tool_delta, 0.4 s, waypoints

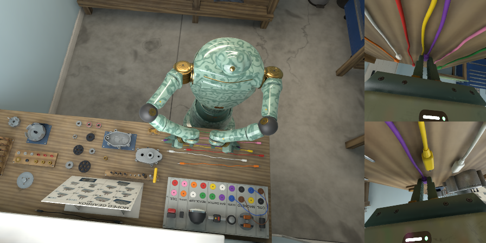R -85 1461 405, -71 70 7, -10 0 -99, 11. L 341 1459 362, 71 70 -8, 11 -1 99, 11. Base. Camera 1477, 0 94 34, 100 -1 0

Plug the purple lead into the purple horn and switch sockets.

R493541416499538530489 L458468455499537470489 B500500500
